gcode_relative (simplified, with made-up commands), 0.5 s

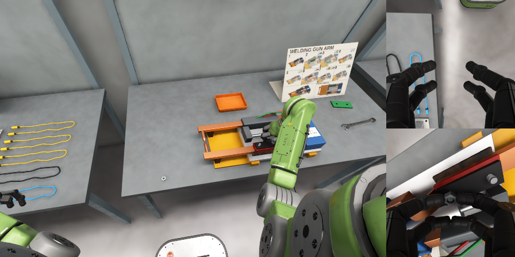R 485 -432 106, 15 -7 -99, 43 90 0, 13, tips 18 -14 130, 18 15 131, -18 8 128, -18 -8 128. L 303 534 183, 0 0 -100, -100 0 0, 45, tips 18 31 147, 18 -30 147, -18 -30 147, -18 30 147. Base. Head -9 54. Camera 105 -11 806, 57 -9 -81, -15 -99 0

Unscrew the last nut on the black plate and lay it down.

T1 G91 G1 X-4.3 Y18.8 Z0.4 A0.0 B0.0 C64.3 S0.0
T2 G91 G1 X-0.1 Y0.3 Z-0.1 A0.0 B0.0 C0.0 S45.5
